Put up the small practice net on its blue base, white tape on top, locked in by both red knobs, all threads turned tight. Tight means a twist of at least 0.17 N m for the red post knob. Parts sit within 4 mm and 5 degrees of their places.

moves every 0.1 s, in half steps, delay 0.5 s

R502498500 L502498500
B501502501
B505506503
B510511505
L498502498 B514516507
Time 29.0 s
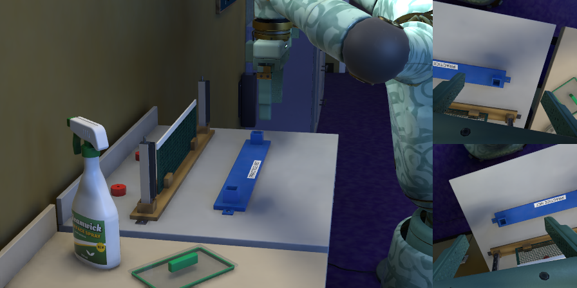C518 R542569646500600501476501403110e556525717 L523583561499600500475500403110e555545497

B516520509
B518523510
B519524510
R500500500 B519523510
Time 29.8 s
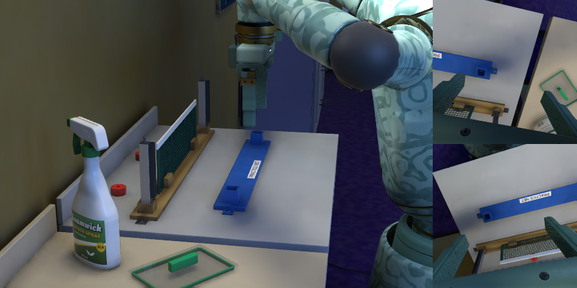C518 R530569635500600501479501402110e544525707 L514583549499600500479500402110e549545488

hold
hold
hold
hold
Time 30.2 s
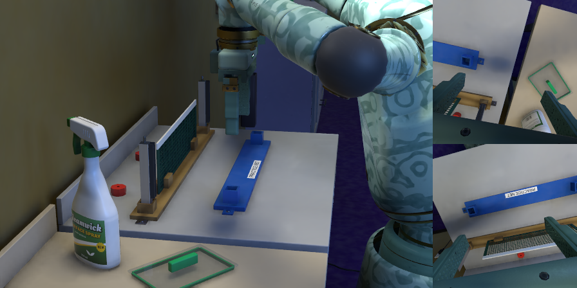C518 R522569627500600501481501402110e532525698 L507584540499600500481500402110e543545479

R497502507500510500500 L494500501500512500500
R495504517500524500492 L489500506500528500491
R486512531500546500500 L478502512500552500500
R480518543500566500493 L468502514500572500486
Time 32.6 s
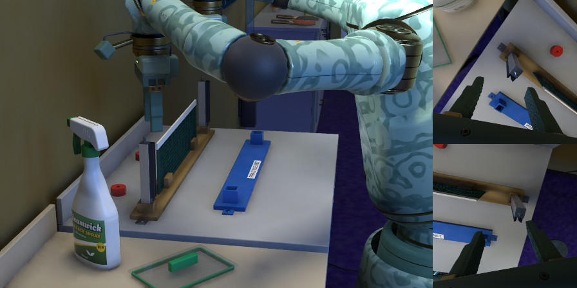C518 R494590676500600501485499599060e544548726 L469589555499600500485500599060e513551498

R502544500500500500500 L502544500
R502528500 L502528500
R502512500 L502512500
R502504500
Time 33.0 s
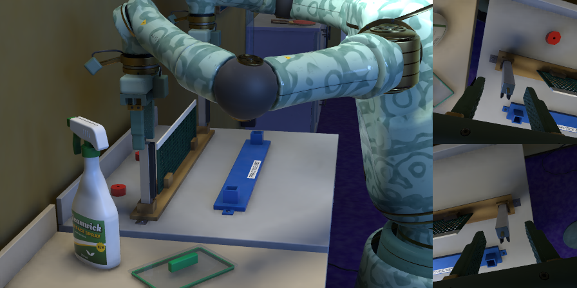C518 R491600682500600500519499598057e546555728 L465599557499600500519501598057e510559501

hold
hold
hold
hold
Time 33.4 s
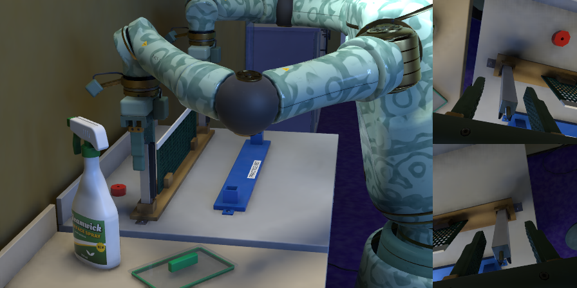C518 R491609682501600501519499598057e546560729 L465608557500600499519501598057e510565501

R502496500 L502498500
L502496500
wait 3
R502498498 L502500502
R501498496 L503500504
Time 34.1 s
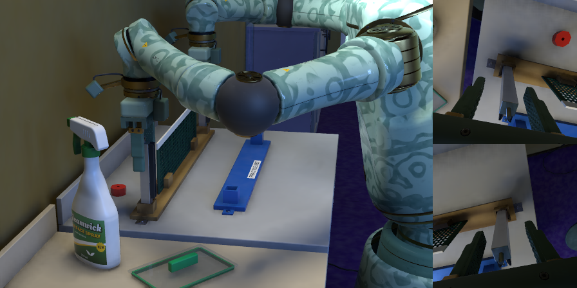C518 R491609682500600501519499598057e546561729 L465608557499600500519501598057e510565501

R501498494500498502500 L503502506500502500500
hold
R502498498 L502500502
hold
R500498498498500500460 L502498500500500502460
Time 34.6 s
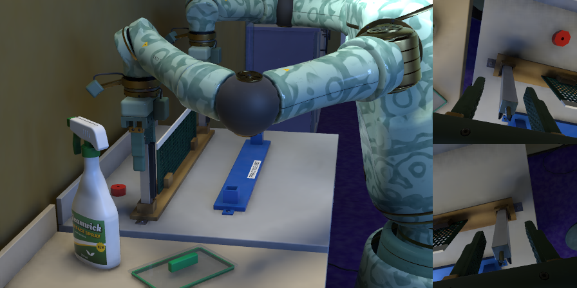C518 R491609682501600501519499598057e546561729 L466608557499600500519501598057e510565501

R500498500498500500460 L502498500500500502460
R502500500500500500460 L502498500500500500460
R502500500500500500486 L500498500500500500483
hold
hold
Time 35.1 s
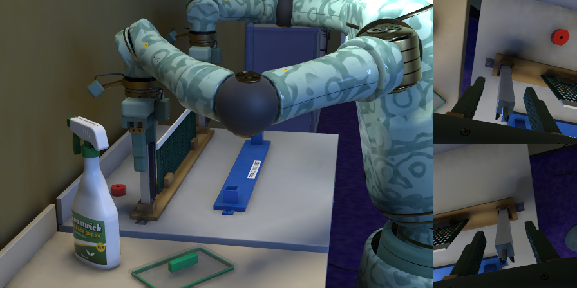C518 R491609681500600501518499598057e546561728 L466608558499600500520501598057e510565501

hold
R500500500500500500504
R500494500 L502494500500500500504
R502484500 L502484500
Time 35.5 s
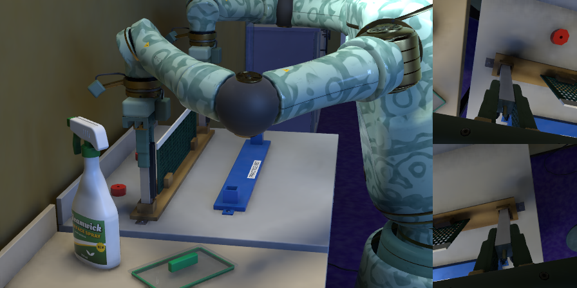C518 R491609681500600500518500598017e546561728 L466608558499600500520501598017e510565501

R502468500 L502468500
R502450500 L502450500
R502446500500502500500 L502448500
R502460500 L502460500
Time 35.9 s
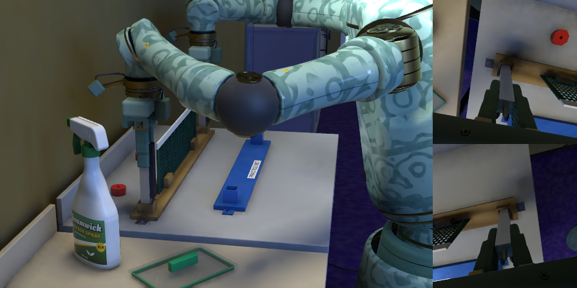C518 R491609681500600500518500598017e546561729 L466608558499600500520501598017e510565501

R502476498 L500478502
L500490502
L502496500
hold
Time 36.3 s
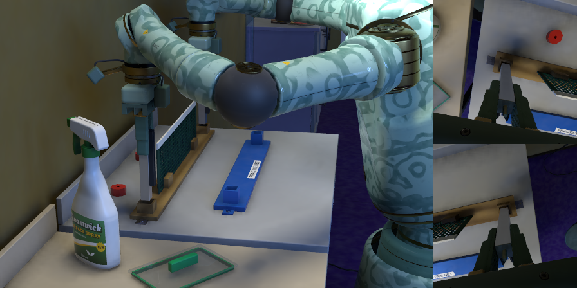C518 R491601681500600500518500598017e546557728 L466600558499600500520501598017e510562501

hold
R507498497500508500500 L509498502500490500500
R515498491500520500500 L519498504500480500500
R529500480500536500500 L534498508500464500500
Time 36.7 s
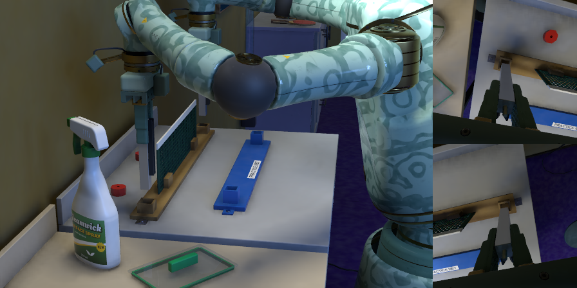C518 R491597681500600500519500598017e545554728 L466597558499600500520501598017e509559502

R541502470500552500500e502526502 L549500511502446500500
R552500462500568500500 L564500516502430500500
R558502454500580500500 L573500519500420500500
R562502451500586500500 L577502520500416498500
R564502453500586500500 L577502518500414498500
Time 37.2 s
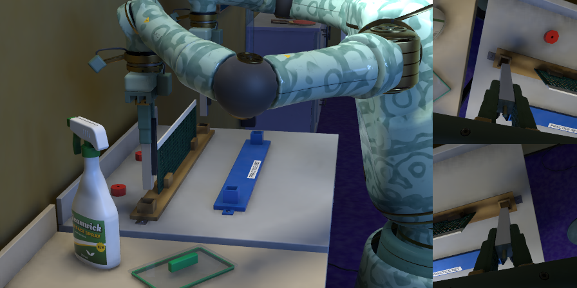C518 R493597680500600500526500597017e546555728 L468597559499600500512501599017e510558501

R564502453500586498500e488520490 L577502518500414498500
R560502454500584498500e486508489 L577502520500416498500
R553502457500576500500e485508487 L569500517502426500500
R546500465498564500500e487504486 L556498514500438500500
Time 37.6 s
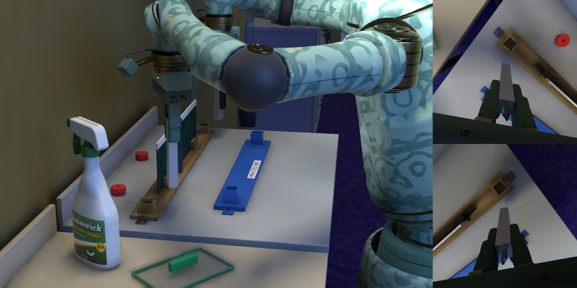C518 R501598673500600500562500579017e546560728 L478597561498600500471499596017e513554497

R534500475498544498500e490504492 L540500509500456498500
R520500486500526498500 L524500508500472498500
R509498492500512500500 L511498504
R504498497500504500500
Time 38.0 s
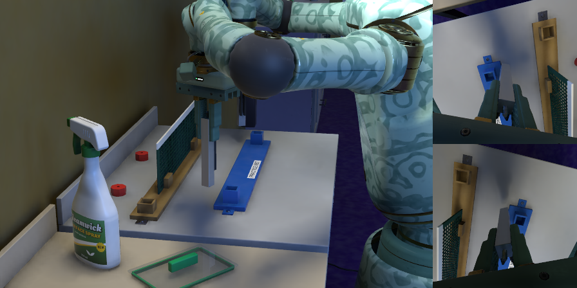C518 R516599662500600501598500518017e544565726 L496599566499600500415499553017e515549496

R502498500
hold
hold
R503502504 L500504498
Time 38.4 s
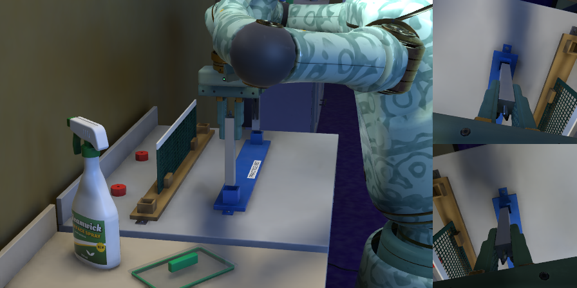C518 R524600657500600500599500483017e541566724 L505599568499600500402499520017e515546496

R503510506 L500510498
R501516504 L500514498
R500518502 L502518500
R502522500 L502524500
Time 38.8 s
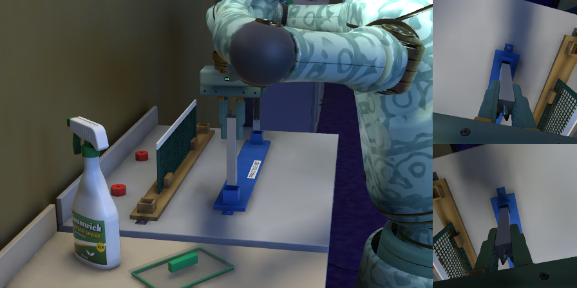C518 R524600657500600500598500481017e541566724 L505599569499600500402499519017e515546496

R502528500 L502526500
R500524500 L502522500
R502516500 L502514500
R502508502 L502506500
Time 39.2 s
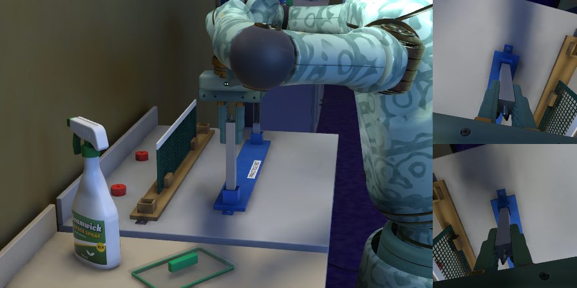C518 R524602657500600500598500481017e542568724 L505602568499600500402499520017e515547496

hold
L500500500
hold
R500502500500500500520 L500502500500500500520
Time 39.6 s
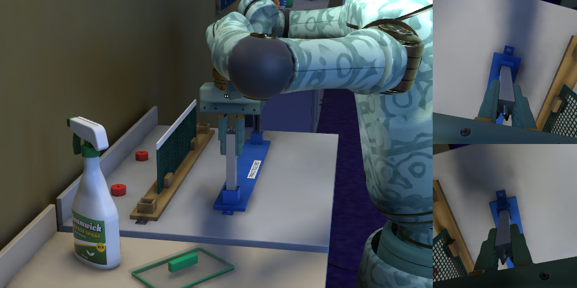C518 R524608657500600500598500482017e543571725 L505607568499600500402499520017e515550496

hold
hold
hold
hold
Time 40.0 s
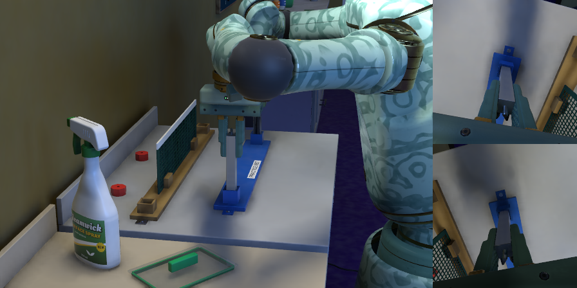C518 R524608657500600500598500482017e544572725 L505608568499600500402499520017e515551496

hold
R502496500 L502496500
R502486500 L502486500
R502472500 L502472500
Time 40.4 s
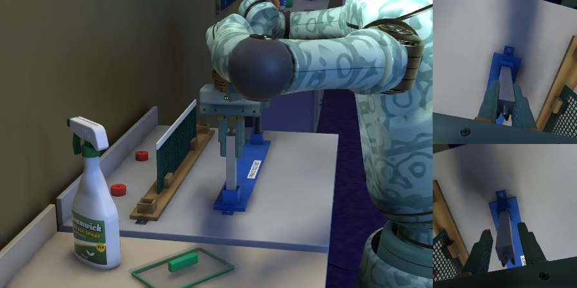C518 R524609657500600500598500482037e544572725 L505608568499600500402499520017e514551496

R502450500 L500450500
R500428500 L498430500
R494420499 L494422503
R485426497 L487428507
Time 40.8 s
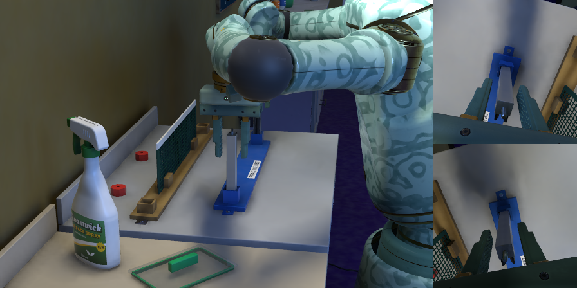C518 R524608657500600500598500482037e544572725 L505608568499600500402499520037e515551496

R467454496 L470456514
R447484498 L451486522
R424510498 L433510531
R408524497 L418524540
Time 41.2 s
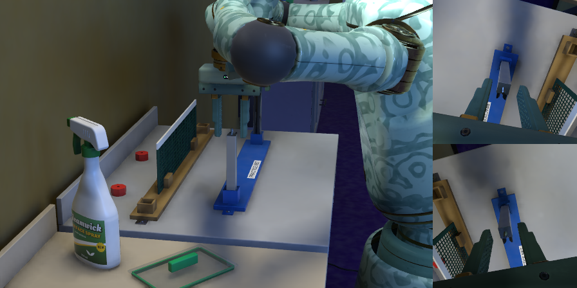C518 R524596657500600500598500482037e542566724 L505596568499600500402499519037e516545496

R399534495 L411532544
R401540495 L410538542
R416546496 L423544535502498502500
R435552498 L440552528
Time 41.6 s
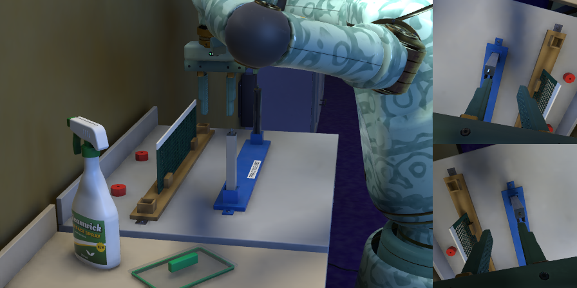C518 R515589657500600500598500482037e539558722 L497588572500600500402500520037e514540500

R461558499 L463558517
R482562499 L483560509
R494550499 L496548503
R500532498 L500532502
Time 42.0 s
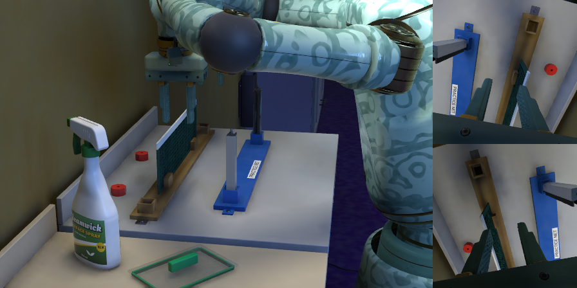C518 R494596655501600500598499482037e533559715 L478595581500600499402500519037e505544511

R502516500 L502514500
hold
hold
hold
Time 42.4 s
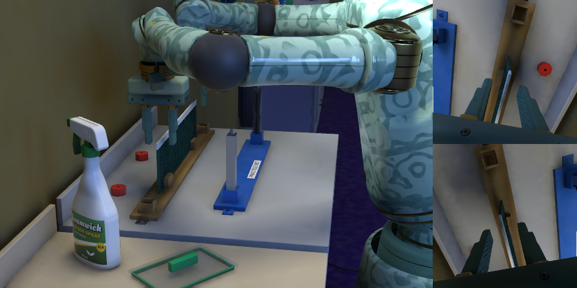C518 R486608655500600500598500482037e530565711 L471608584500600500402500519037e501552517

hold
hold
hold
R500498500502500500463 L500498500498502502463
hold
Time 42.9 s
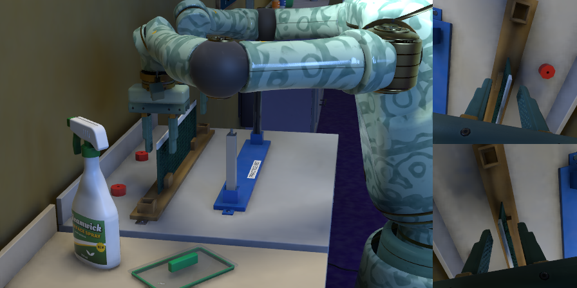C518 R486612655500600500598500482037e531568712 L471610584499600500402499519037e501555517

L502498500500500500500
hold
R502498500
R502492500 L502490500
R502482500 L500482500
R502468500 L500468500
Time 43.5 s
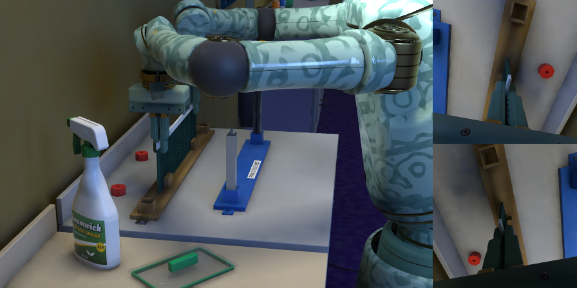C518 R486612655500600500598500482003e531568711 L471610584499600500402499520003e500555517

R502458500 L502460500
R502464500 L502464500
R502476498 L502474500
R500488500
R500494500
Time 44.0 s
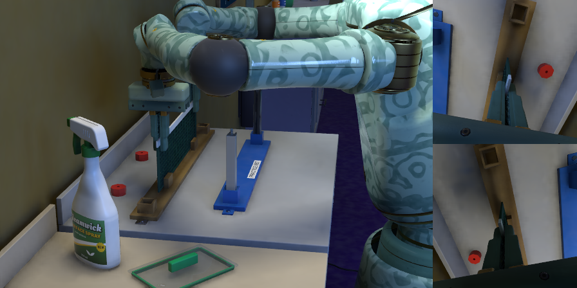C518 R486610655500600500598500482003e530567711 L471609584499600500402499519003e500554517

hold
hold
R510488498 L508488498
R518476497 L518476497
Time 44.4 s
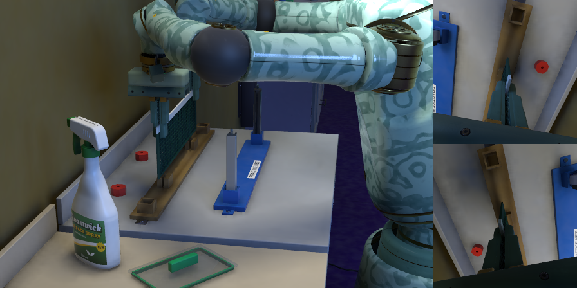C518 R486603655500600501598500482003e530562711 L471602584499600500402499519003e501550517

R533454492498500500500 L533456494
R547436489 L545438491
R559420487 L557422491
R568412485 L567414489
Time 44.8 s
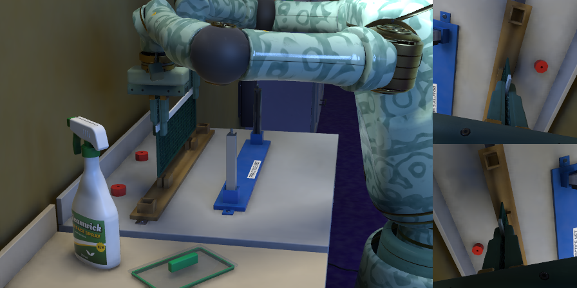C518 R486602655500600501598500482003e530562711 L471601584499600500402499519003e501550517

R578416483 L579420487
R588430479 L587434485
R590456479 L588458483
R582478480 L582482484
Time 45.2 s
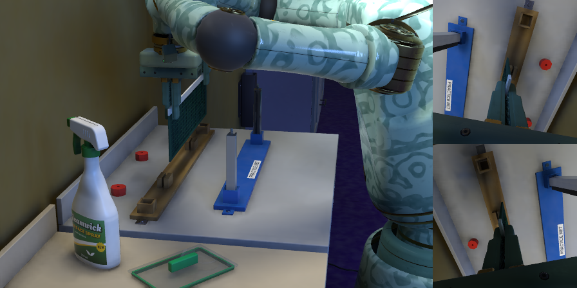C518 R494592654500600501598501481003e531557712 L478591583499600500402499519003e503544514

R560492484 L561498490
R539498489 L539502492
R519500492 L520502498
hold
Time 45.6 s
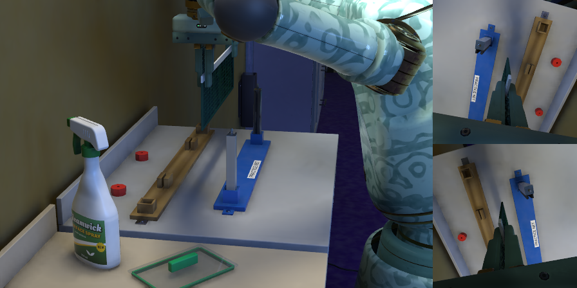C518 R509577651499600502598501481003e533547714 L493576580498600500402498519003e510532509

L502500502
hold
hold
R501502496 L502506502
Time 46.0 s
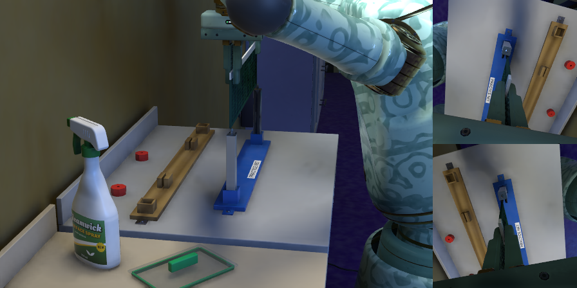C518 R522575649500600502598501481003e533548714 L507575577499600501402499519003e514529505

R499508496 L502512502
R499512496 L502514502
R499514496496500501500 L502514502
R499512496 L502514502
R499510496 L500514502
R499506496
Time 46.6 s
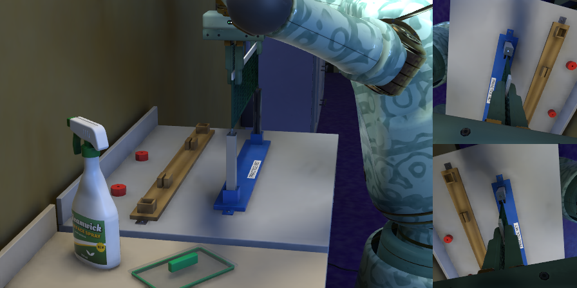C518 R523576649500600502598500481003e533548714 L507575577499600501402499519003e514529505

hold
hold
hold
R499510496 L502512502
